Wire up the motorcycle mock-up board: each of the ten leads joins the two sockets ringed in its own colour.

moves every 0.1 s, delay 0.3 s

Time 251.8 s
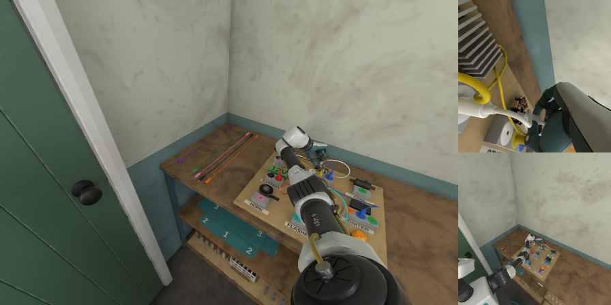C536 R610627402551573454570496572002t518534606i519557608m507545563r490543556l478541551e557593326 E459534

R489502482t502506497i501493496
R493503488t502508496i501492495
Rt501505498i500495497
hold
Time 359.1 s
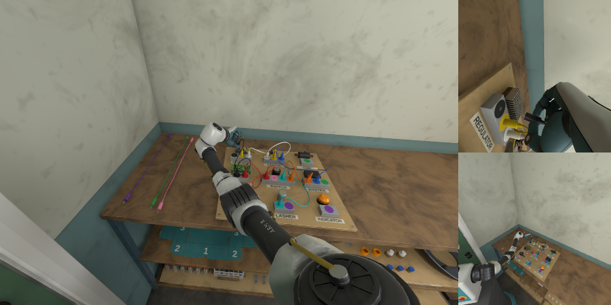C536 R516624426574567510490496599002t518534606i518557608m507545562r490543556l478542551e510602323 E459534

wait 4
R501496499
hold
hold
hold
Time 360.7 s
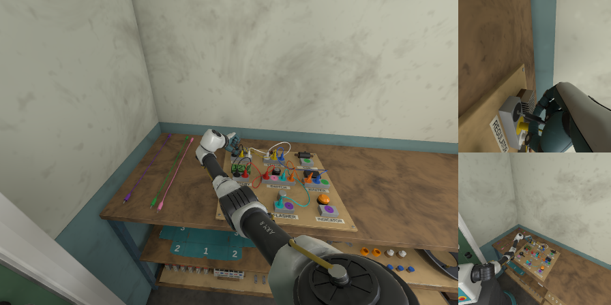C536 R516629426574567510490497599002t518534606i518557608m507545562r490543556l478542551e509602322 E459534

R498498497
R498498497
R496499497
R494499498
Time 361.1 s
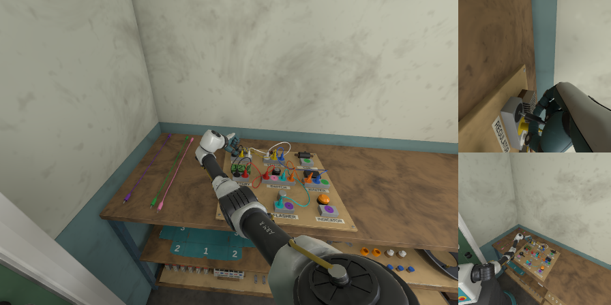C536 R515630426574567510490497599002t518534606i518557608m507545562r490543556l478542551e509602322 E459534

R492500498
R492501498t501507496i502492495
R495501498t501509496i502490495
Rt501511495i502488494
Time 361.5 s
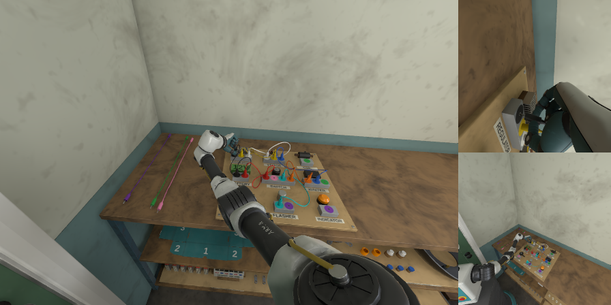C536 R513630426574567510490497599002t518534606i518557608m507545562r490543556l478542551e507602322 E459534

Rt501512494i502487493
Rt502514493i503485491
Rt502515492i503484490
Rt504523486i504477483m500499501r500500501
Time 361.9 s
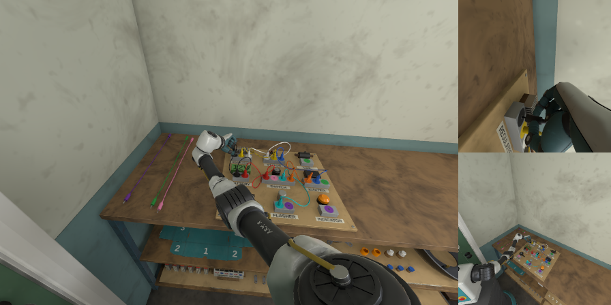C536 R512630426574567510490497599002t517535606i519557609m507545562r490543556l478542551e507601322 E459534

R501499497t505528480i506474477
R501502498i507473477
R501506498
R501509498m500501499r500500499
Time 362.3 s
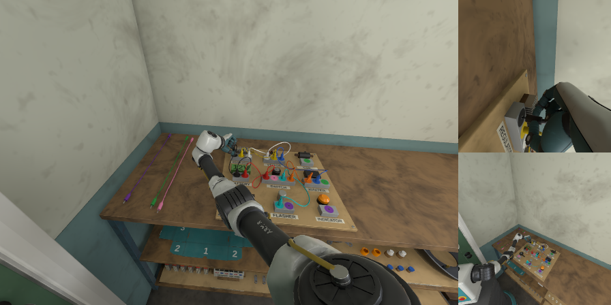C536 R512630426574567510490497599001t517535606i518557609m507545563r490543556l478542551e507601322 E459534

R501510498i507472476
R502511497
R503513497
R502511498
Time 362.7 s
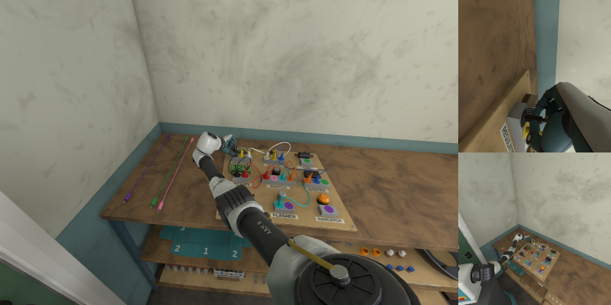C536 R512633426574567510490496599000t516536606i518558609m507545562r490543556l478542551e507601323 E459534

R501512499
R500513499
R500514497
hold
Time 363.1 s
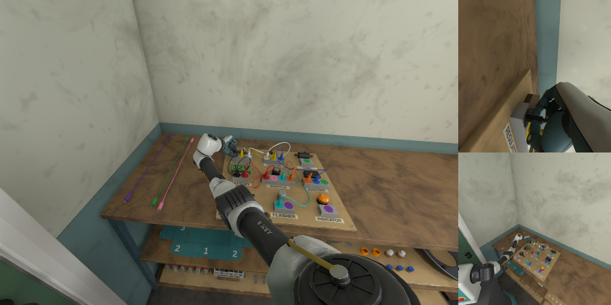C536 R512633427574567511490495599000t516536606i518558609m507545562r490543556l478542551e507601324 E459534

R501514498
hold
hold
R501506499
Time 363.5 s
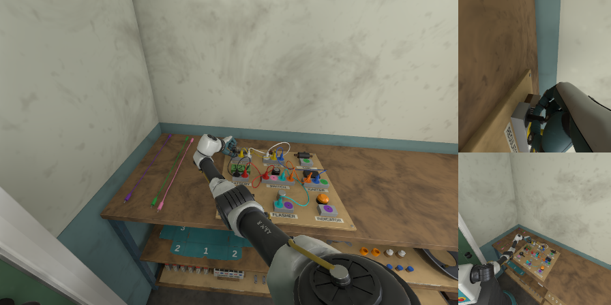C536 R512634427573567511490495599000t515537605i518558609m507545562r490543556l478542551e507601324 E459534

R500500499
R500496499
R500494499
R500496499
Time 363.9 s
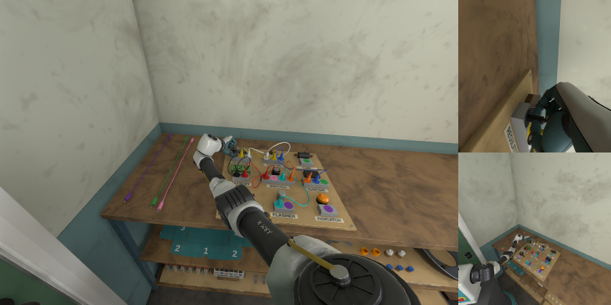C536 R512633426573567510490496599000t515536605i518558609m507545562r490543556l478542551e507601323 E459534

R500500498
R500501498
hold
hold
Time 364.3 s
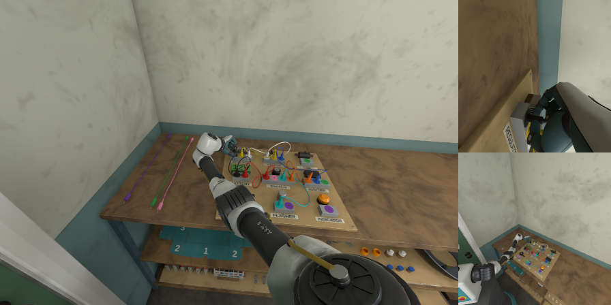C536 R512633426574567510490497599000t515536606i518558609m507545562r490543556l478542551e507602322 E459534

R500500499t505524484i506474479m500499501r500500501
Rt503510494i502489491m500499505r500499502l501498502
R500499499t501491500i499509497m500499508r500499505l501498506
R498497498t500484501i498517498m499501508r500498505l501498507
R495491498t500482503i498519500m500498505r500499505
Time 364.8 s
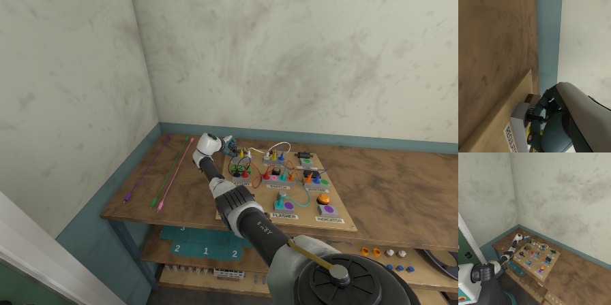C536 R512633426574567510490496599000t515536606i518558609m507545563r490543556l478542551e507601322 E459534

R492484497t501488502i499511501m500499504r500499504l500499503
R488475496t501496499i500502500
R485468496t500500499i500499500r500500502
R487462497r500500502
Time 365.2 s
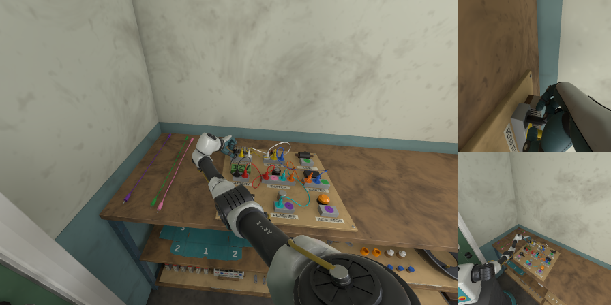C536 R511632425574567510490497599024t516520607i516575607m506543572r490541563l479539558e506601322 E459534

R490459497
R493458497
R495462497
R498476498
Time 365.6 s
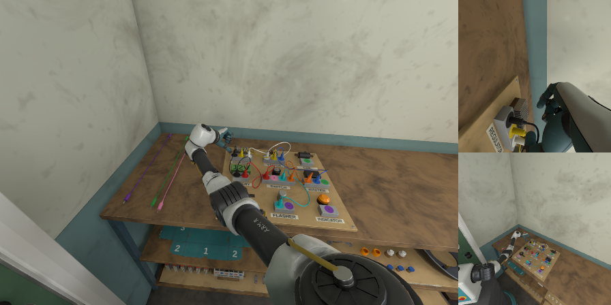C536 R505618425574567510490497599026t516518607i516575607m506543574r490541566l478539559e502596323 E459534

R499490498
hold
hold
R487505493496496505500t501505500i501495500
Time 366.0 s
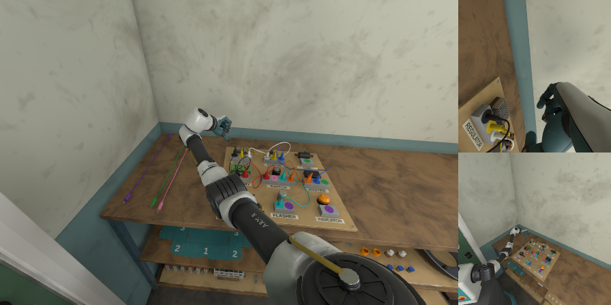C536 R503606424574567510490497599026t516518607i516575607m506543574r490541566l478539559e500592325 E459534

R474513488491491509500
R468516485489489511500i501495500
R469515485489489511500i500495500
R470514484489489511500
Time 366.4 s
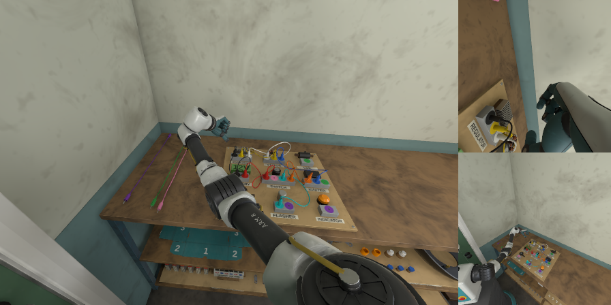C536 R496610421567574510482504598020t517523607i517571607m506543574r490541566l478539559e499593323 E459534

R470514483490489511500t500502500
R470514483490488511500t500503500
R471513482489488511500t500500499i500499500
R472512481489488511500t500505498i501494498m500500498r500500498l501501499
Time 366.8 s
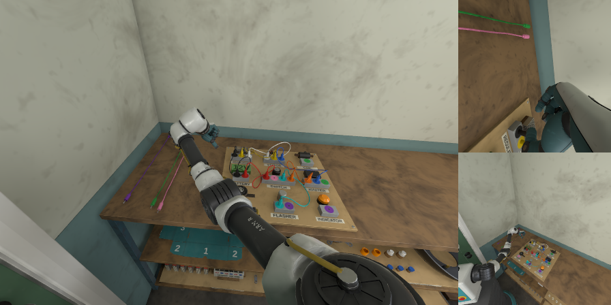C536 R484617416555583508467513593016t517524607i517567607m506543574r490541566l478539559e497596321 E459534

R472512479490488511500t500501499i500498499m500501500r500499500l501500500
R473511479490488510500t501506498i501495498m500500498r500500498l500500498
R473510478490488510500t500499501i499503501m500500502r500500501l500500501
R474510477490487511500
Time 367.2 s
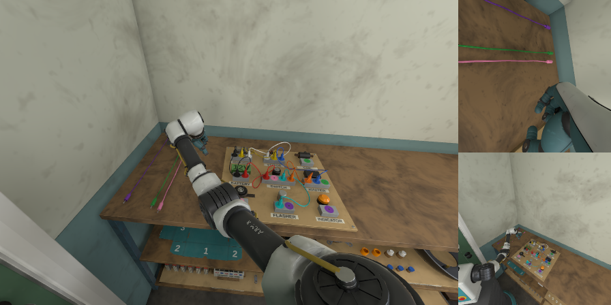C536 R471623408540592503448520583011t517528605i518563606m506543573r490540565l479539559e496598319 E459534

R475511476490487511500
R476509475491487510500
R477508474491487510500
R478508473491486510500
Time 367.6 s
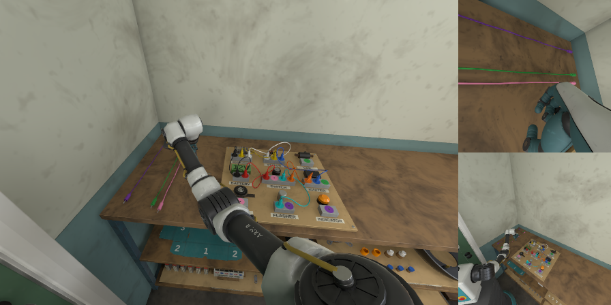C536 R459629399526596495430522568012t517527606i517566607m506543575r490540566l479539560e496600318 E459534

R479506472491486509500
R480505472491486509500
R482505471491486509500
R484504471491486509500
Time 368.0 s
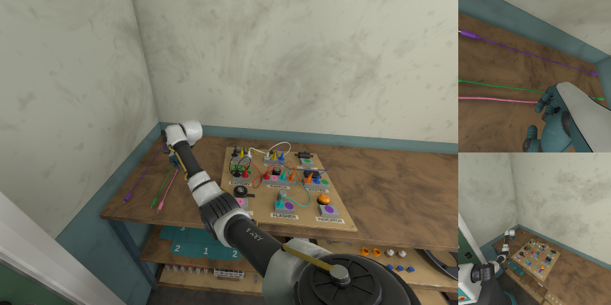C536 R449633388514598486415519549013t517527606i517566607m506543575r490540566l479539560e497604316 E459534

R486504470491485508500
R488503470492485507500
R490501470493485507500
R492500471493484507500
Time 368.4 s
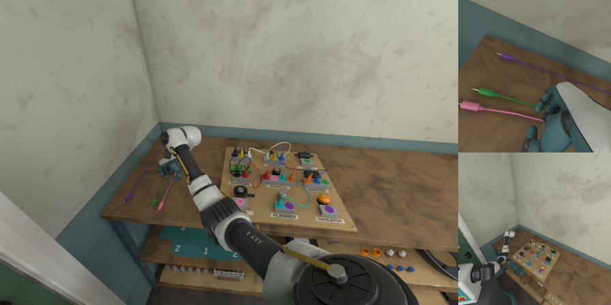C536 R442635375506597476405513528013t517527606i517566607m506543575r490540566l479539560e498606314 E459534

R495500471493483506500
R497500472494483506500
R498499474494484506500
R499498484496490503500
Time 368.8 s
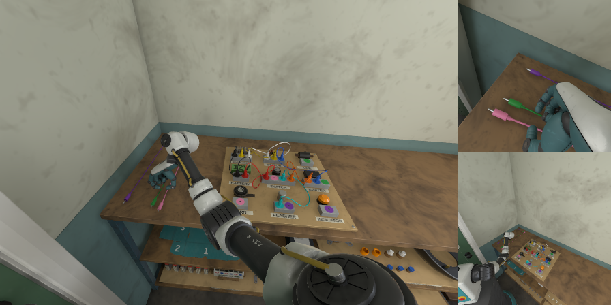C536 R438636363504594467400505504013t517527606i517566607m506543575r490540566l479539560e498608313 E459534

R500498494499496501500
hold
hold
hold
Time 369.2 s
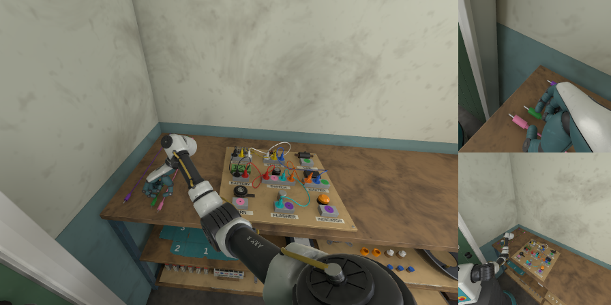C536 R438637356504593463401500488013t517527606i517566607m506543575r490540566l479539560e498609312 E459534

hold
hold
hold
R500499498
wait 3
R503503490
R506509483
R505512486499499500500
R501510494
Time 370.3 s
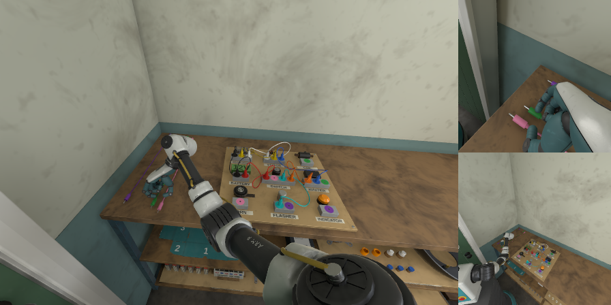C536 R438637356504593463401500488013t517527606i517566607m506543575r490540566l479539560e499610311 E459534

R499507499
R500504499
R503501499
R506501499
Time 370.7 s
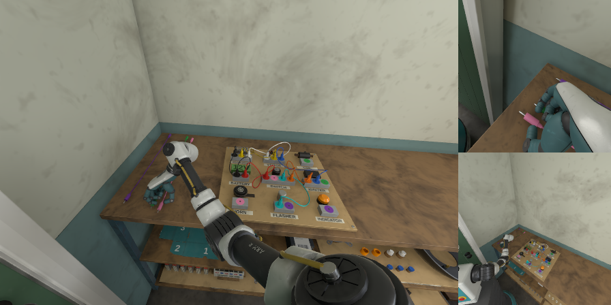C536 R439642352505593462401500487013t517527606i517566607m506543575r490540566l479539560e500614309 E459534

R508504500
R508506500i500500501
R508506500
R508506500500501498500
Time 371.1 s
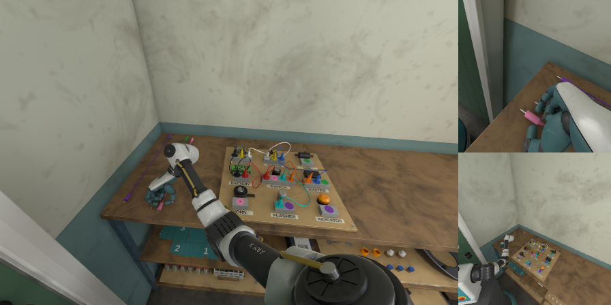C536 R440643352504593462401499487013t517527606i517566607m506543575r490540566l479539560e502614309 E459534

R504507500i499501501
R500507499
hold
hold
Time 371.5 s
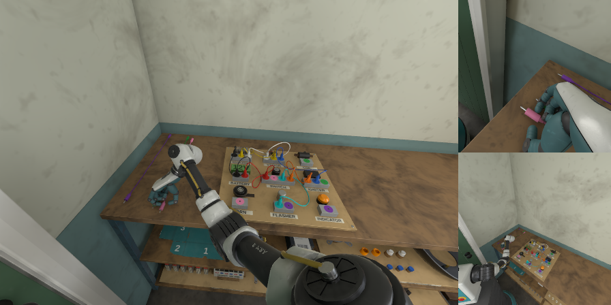C536 R443644353504593463401499487012t517527606i518566608m506543575r490540566l479539560e504616309 E459534

hold
hold
Rt499500501i499502501
Rt499502501i500499501
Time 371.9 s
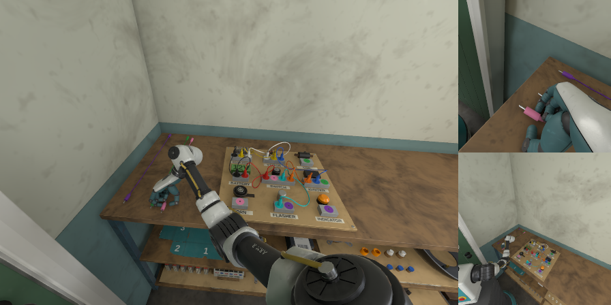C536 R443645353505593463401500487013t518527606i517566607m506543575r490540566l479539560e503615309 E459534

Rt500505501i501496501
Ri501495500
Ri501495500
Rt499503500i500495500
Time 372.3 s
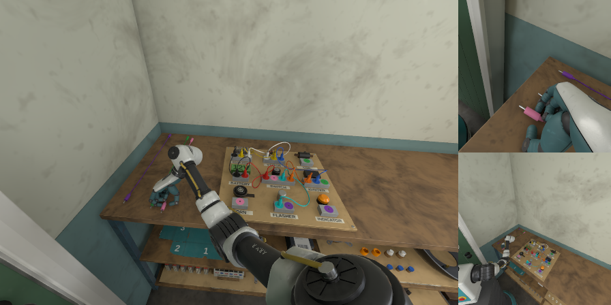C536 R443645353505593463401500487012t518528606i517565608m506543575r490540566l479539560e503615309 E459534

Ri500495500
Rt499497500i500495500
Rt499499500i500499500
Rt500506497i501495497m500500498r500500498l500500498
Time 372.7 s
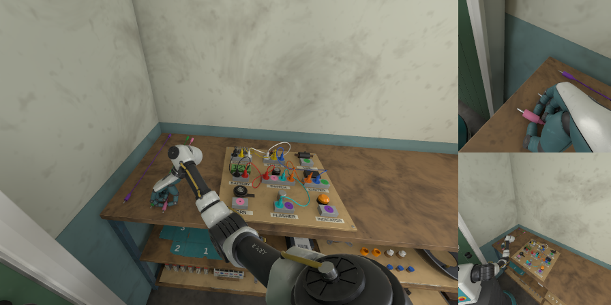C536 R443645353505593463401500487004t518532606i518559608m506543575r490540566l479539560e503615309 E459534

Rt501512495i502492495m500500497r500500497
Rt501513494i502489493m500500497r500500497l501500497
R501496498m500500497r500500497
R500490498t501512495i502488494m500500497r500500497l501501497
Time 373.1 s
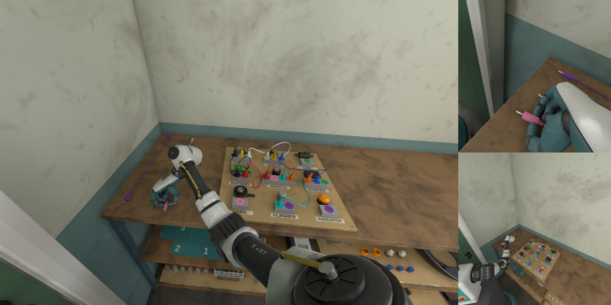C536 R443645352505593463401500487002t518533605i519556607m506543573r490540565l479539559e504615309 E459534

R500480499t501509496i501490495m500500497r500500497
R500470499t500505498i501493497m500500497r500500497l500500498
R501474501503504498500t501504498i501494497m500500497r500501497l500500498
R503485506507510496500i501494497m500500497l500500498
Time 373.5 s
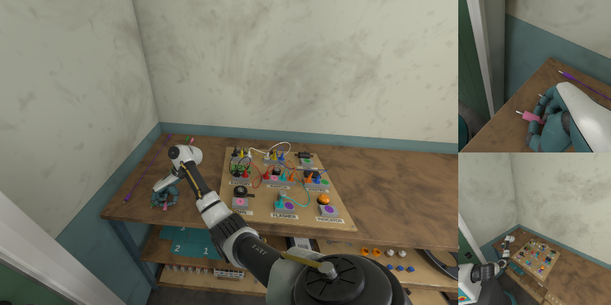C536 R443643352505593462401500487000t518535605i519556607m507544569r490540561l479540555e504615309 E459534

R505492508509514494500m500500497r500501498l500501498
R507493508509516494500m500500497
R508493507510516494500t500505497i501493496m500501498r499501498l500501499
R510493506510515495500t500505498l500501499
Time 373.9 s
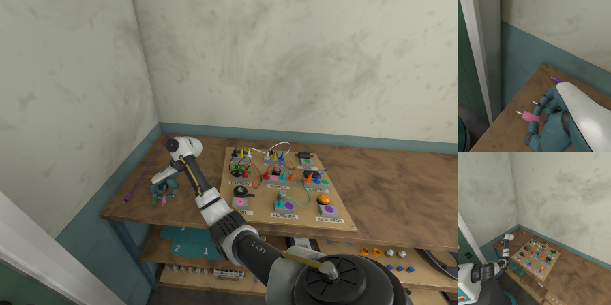C536 R444635354505595468400504497001t518534606i518557608m507544566r490541558l479540553e504616308 E459534

R512492505510515495500t500506498i501492496m500501499r500501499
R514491505510515495500t501508497i502491495r500501500
R515491504511515495500t501509495i502490494
R517490503511515494500t501511494i502489493
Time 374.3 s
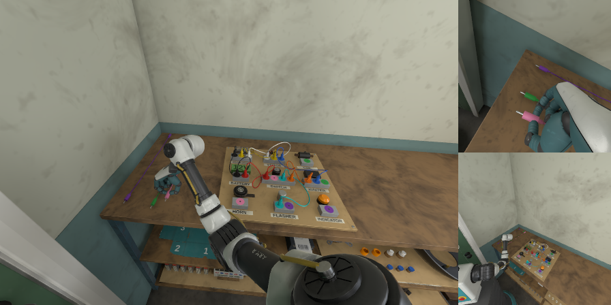C536 R448633358507598480403511521001t518534606i518557608m507544563r490542556l478542551e504620304 E459534

R519489502510515494500t502512493i503487492
R521488501510515495500t502512494
R523488499510515495500
R524487498511515495500
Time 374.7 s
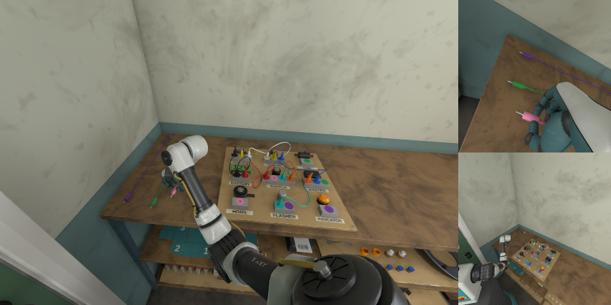C536 R455629361511599494411513544001t518535606i519556608m507545562r490543556l478542551e503623299 E459534

R526486497510515495500
R527486495510515494500
R529485494510515494500
R531485492510516494500
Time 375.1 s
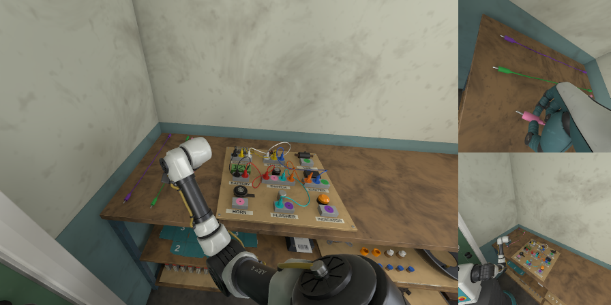C536 R465624362518598506425510565001t518535606i519556607m507545562r490543556l478542551e503626293 E459534

R533485490509516494500
R534485489509516494500
R535484487509515493500
R537484485509516493500
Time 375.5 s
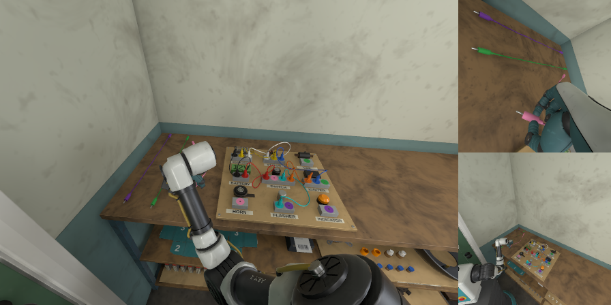C536 R479619360527595514442504582001t518535606i519556607m507545562r490543556l478542551e502629287 E459534

R538486482508516493500
R540486480507516492500
R541487476506516491500
R542488474506516490500
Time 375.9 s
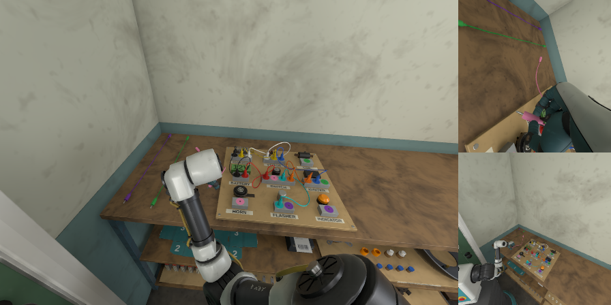C536 R495612355539590519463497593001t518535606i519556607m507545562r490543556l478542551e503631281 E459534

R542490470504515490500
R540491467502514490500
R532496477501510490500
R523502491500503488500
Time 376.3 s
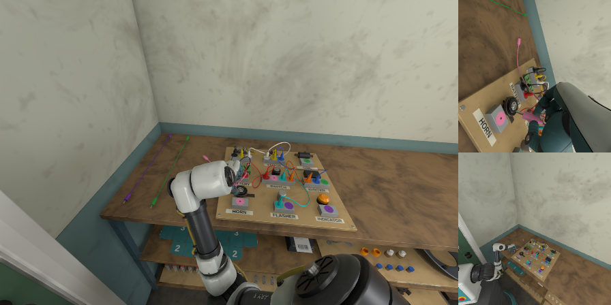C536 R513607345554583516485491598001t518535606i519556607m507545562r490543556l478542551e507634276 E459534

R511507510500494489500
R499510524499487491500t501507497i502492495r500501499
R492511529499483494500t501504498i501494497
R490511526499482496500t501505498
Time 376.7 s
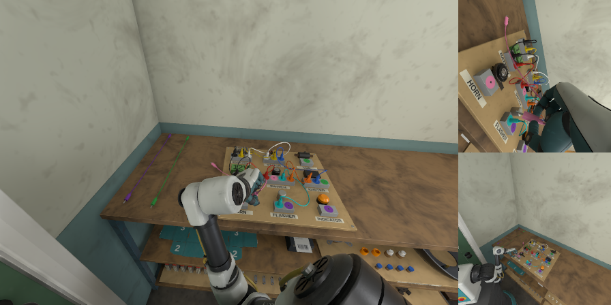C536 R526607338567573511493491599001t518535606i519556607m507545562r490543556l478542551e517637273 E459534

R490510521500481498500t501507497i501492495
R490509518500480498500t501508496i502490494
R490507514499480499500t501510495i502489493
R490507511499481499500t501508496i502491494
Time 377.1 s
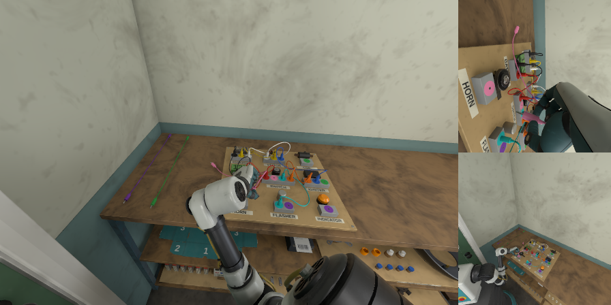C536 R523612350568568527469494595002t518534606i519556608m507545562r490543556l478542551e528638274 E459534

R492513507499486499500t501510495i502490493
R496521502i502489493
R499522499t501506497i502493496
R499516498t501504498i500494497
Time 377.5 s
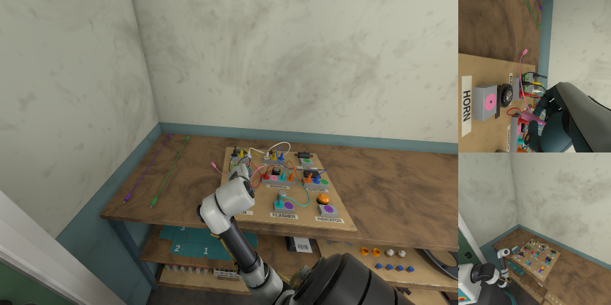C536 R519617357560567544443497582001t518534606i519556607m507545562r490543556l478542551e541638274 E459534

R499508499
hold
hold
hold
